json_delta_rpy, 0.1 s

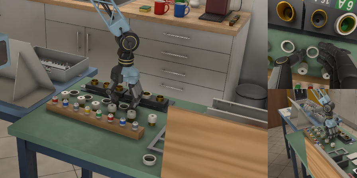R 771 -81 24, 0 0 -100, 24 -97 0, 41, tips 0 -32 176, 30 27 178, 0 32 178, -30 27 178. Camera -410 -792 742, 79 45 -43, 51 -86 5

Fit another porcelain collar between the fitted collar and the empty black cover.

{"arm": {"position": {"x": 0.7, "y": -0.2, "z": 9.0}, "rotation": {"roll": 0.0, "pitch": 0.0, "yaw": 0.3}, "grip": 0.16, "thumb": {"thumb_x": 0.0, "thumb_y": 0.9, "thumb_z": -0.3}}}
